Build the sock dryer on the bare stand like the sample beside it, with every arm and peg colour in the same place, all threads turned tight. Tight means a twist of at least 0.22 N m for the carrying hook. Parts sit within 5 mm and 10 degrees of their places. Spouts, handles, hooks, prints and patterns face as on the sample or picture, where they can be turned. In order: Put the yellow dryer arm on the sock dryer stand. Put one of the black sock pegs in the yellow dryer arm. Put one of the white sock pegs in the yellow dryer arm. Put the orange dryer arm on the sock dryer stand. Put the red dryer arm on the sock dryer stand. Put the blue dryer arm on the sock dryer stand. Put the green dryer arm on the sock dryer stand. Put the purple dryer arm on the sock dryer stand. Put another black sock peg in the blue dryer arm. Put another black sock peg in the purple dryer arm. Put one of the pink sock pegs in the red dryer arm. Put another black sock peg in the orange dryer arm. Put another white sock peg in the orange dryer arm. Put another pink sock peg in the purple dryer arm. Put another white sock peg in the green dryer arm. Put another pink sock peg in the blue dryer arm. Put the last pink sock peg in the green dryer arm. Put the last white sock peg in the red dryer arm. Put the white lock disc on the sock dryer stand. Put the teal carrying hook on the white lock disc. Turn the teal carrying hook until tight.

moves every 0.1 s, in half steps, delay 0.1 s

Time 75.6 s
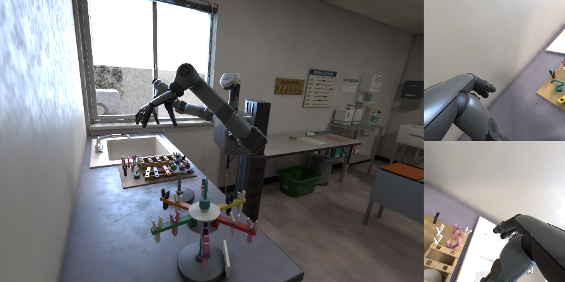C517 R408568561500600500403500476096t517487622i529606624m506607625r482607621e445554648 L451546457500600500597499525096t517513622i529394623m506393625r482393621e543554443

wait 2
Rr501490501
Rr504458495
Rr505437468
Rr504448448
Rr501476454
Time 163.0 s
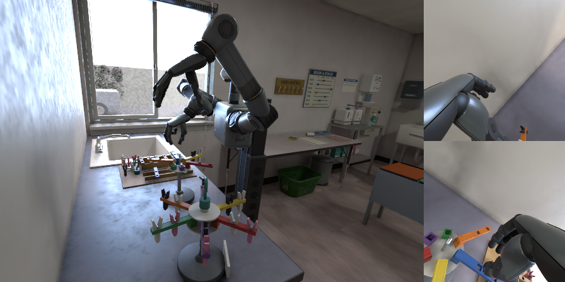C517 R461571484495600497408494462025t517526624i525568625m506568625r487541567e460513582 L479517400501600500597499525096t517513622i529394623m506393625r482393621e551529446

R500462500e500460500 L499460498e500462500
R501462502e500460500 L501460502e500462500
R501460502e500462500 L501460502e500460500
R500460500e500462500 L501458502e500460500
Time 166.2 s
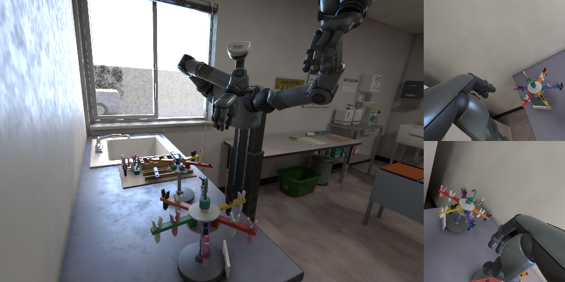C517 R515544453496600495437494423025t517526624i525568625m506568625r487541567e467484539 L571490388500600500573500568096t517513622i529394623m506393625r482393621e611504462

hold
hold
hold
hold
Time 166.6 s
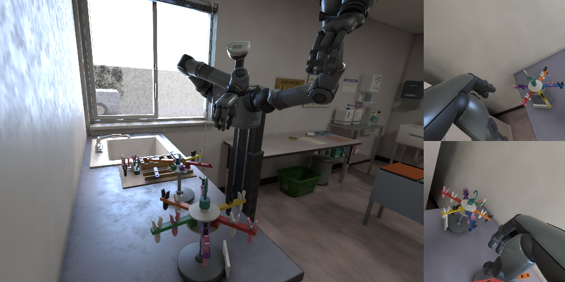C517 R515544453497600495437494422025t517526624i525568625m506568625r487541567e467484539 L571490388501600501573499569096t517513622i529394623m506393625r482393621e612503463

hold
hold
L498498501
hold
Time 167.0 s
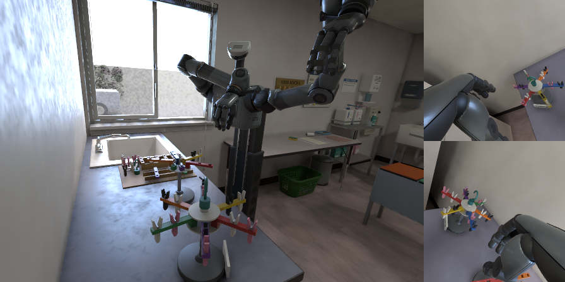C517 R515544453497600495437494422025t517526624i525568625m506568625r487541567e467484539 L572490388500600500573499569096t517513622i529394623m506393625r482393621e612503463

hold
R493500513500488500500
R483502524500474500500
R471514535500464500500
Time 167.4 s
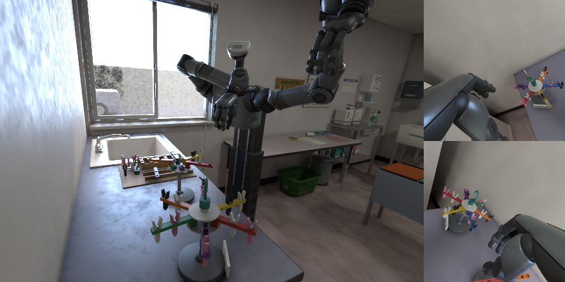C517 R515544454497600495440494420025t517526624i525568625m506568625r487541567e465484540 L572490388500600501573499569096t517513622i529394623m506393625r482393621e612503463

R463528546500456500500
R457538556499446498500e411522563
R455544561501442497500e409526578
R454546564502440499500e415532584
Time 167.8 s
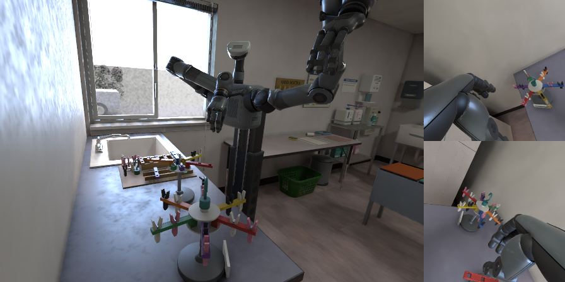C517 R507550464499600494470494405025t517526624i525568625m506568625r487541567e448487550 L571490388500600501573499569096t517513622i529394623m506393625r482393621e612503463

R454546564500438500500e427534586
R454546564500438500500e440528589
R453548562502440499500e456518585
R451548563502438499500
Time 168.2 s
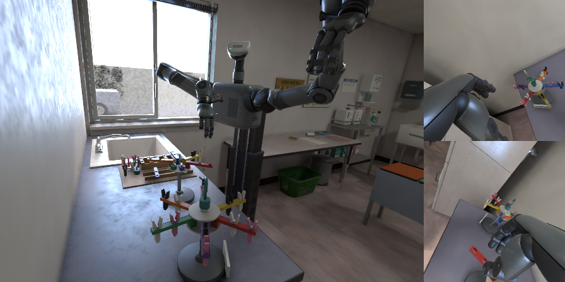C517 R498560478502600494516494401025t517526624i525568625m506568625r487541567e432494569 L571490388500600501573499569096t517513622i529394623m506393625r482393621e612503463

R453546562502438499500
R457540556500444500500
R460538550500448500500e485522541
R459540552503446501500e477556539
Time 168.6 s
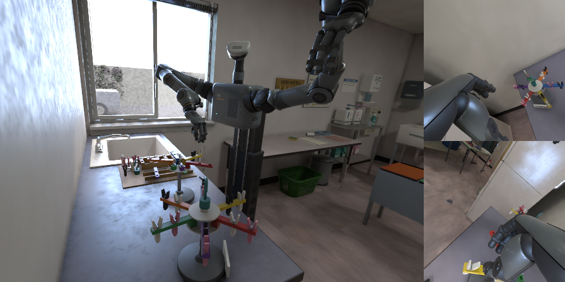C517 R488570492505600496558494419025t517526624i525568625m506568625r487541567e427494585 L571490388500600500573499569096t517513622i529394623m506393625r482393621e612503463

R456544559503442501500
R453544562502438499500
R454544564502438499500
R458544562502436499500
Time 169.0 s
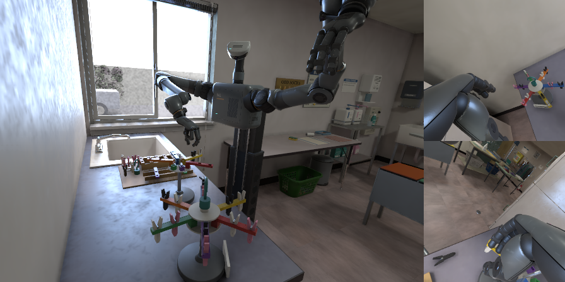C517 R478580504506600498587494451025t517526624i525568625m506568625r487541567e423507593 L571490388500600500573499569096t517513622i529394623m506393625r482393621e612503463

R457546560503436501500e497534499
R459552557503438501500e498528492
R461560551503438501500e500532482
R468568543503438501500e501536470
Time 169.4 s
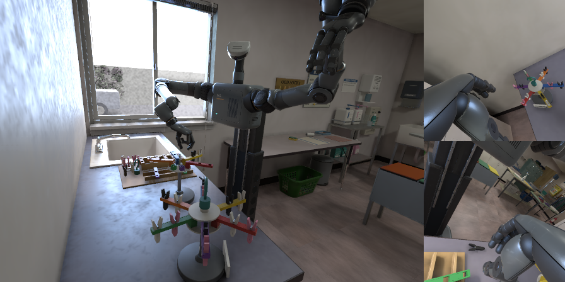C517 R469590518507600500600493495025t517526624i525568625m506568625r487541567e422516596 L571490388500600500573499569096t517513622i529394623m506393625r482393621e612503463

R474572533503440501500e503540462
R482568523500444500500e506540459
R491562513500454500500e508532458
R496552506501466502500
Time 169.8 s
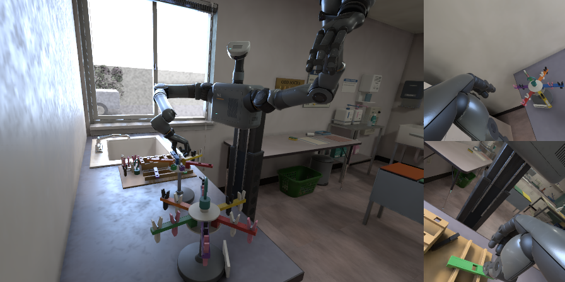C517 R463606526507600503592493539025t517526624i525568625m506568625r487541567e422524589 L571490388500600500573499569096t517513622i529394623m506393625r482393621e612503463

R498544501501476502500
R500530500501486502500
hold
hold
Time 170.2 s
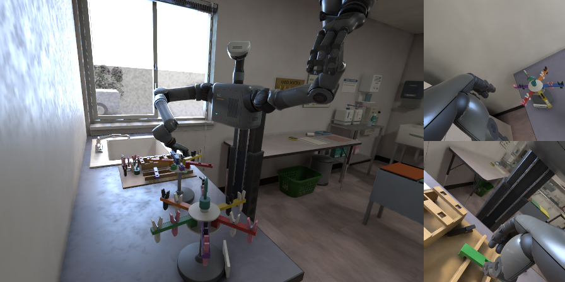C517 R462616527506600505582492556025t517526624i525568625m506568625r487541567e424530582 L571490388500600501573499569096t517513622i529394623m506393625r482393621e612503463

hold
hold
R500510500
R500520500498498501500
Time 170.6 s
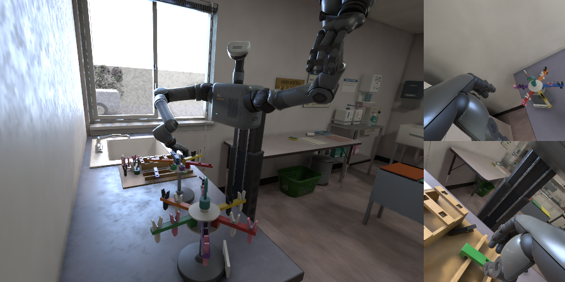C517 R462616527505600505582493556025t517526624i525568625m506568625r487541567e424530582 L571490388500600500573499569096t517513622i529394623m506393625r482393621e612503463

R500526500
R500528500
R501524502
R501518502
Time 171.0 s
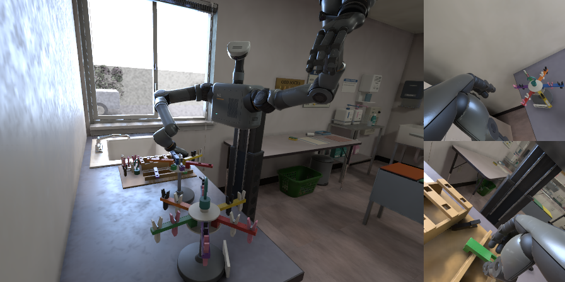C517 R462622527505600505582493557025t517526624i525568625m506568625r487541567e425533581 L571490388500600500573499569096t517513622i529394623m506393625r482393621e612503463

R500510500
hold
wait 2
Rt500506500i499493500m500495500
hold
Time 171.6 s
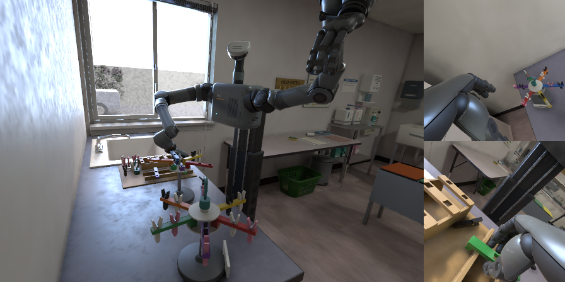C517 R462624527505600504582494557025t517526624i525568625m506568625r487541567e425534581 L571490388500600500573499569096t517513622i529394623m506393625r482393621e612503463

Rt500506500i499492499m500495500
Rt500505500i499492499m500495500
Rt500500499i500498500m500494500
Rt501506498i500496499m500498499
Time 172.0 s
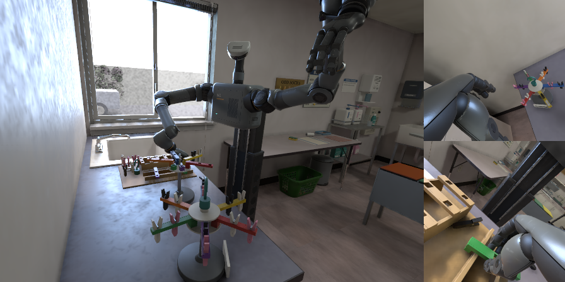C517 R462624527505600504582494557015t517530624i525560626m506562625r487541567e425534581 L571490388500600500573499569096t517513622i529394623m506393625r482393621e612503463

Rt502517495i499492497m500495497r500500498
Rt503527491i499487495m500492495r500500497
R500498500t503528490i499486495m500489495
Ri499485494r500500497
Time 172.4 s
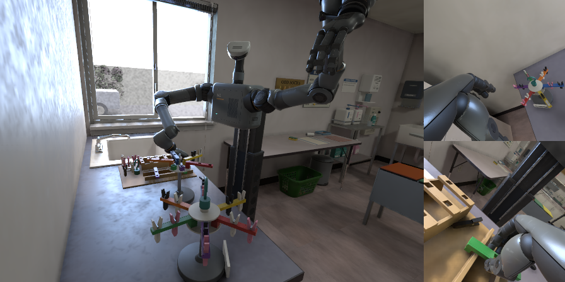C517 R462624527505600504582494557012t516531624i525560625m506561624r487541564e425534581 L571490388500600500573499569096t517513622i529394623m506393625r482393621e612503463

R500484500m500488495r500500497
R500462500
R500440500500506500500r500500497e491462513
R499418498500516500500e489452526
